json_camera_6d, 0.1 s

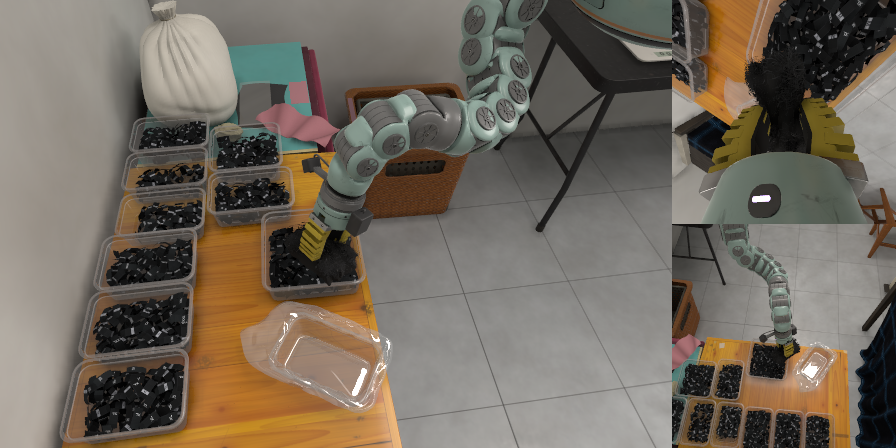R -21 33 772, -29 73 62, 66 -32 68, 32. Camera 773, 0 -63 -78
{"arm": {"position": [-0.021, 0.033, 0.772], "rotation": [-0.693, -0.606, 0.391, 0.660, -0.317, 0.681], "gripper": 0.032}}

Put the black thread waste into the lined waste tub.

{"arm": {"position": [-0.019, 0.081, 0.739], "rotation": [-0.778, -0.527, 0.342, 0.574, -0.374, 0.729], "gripper": 0.028}}
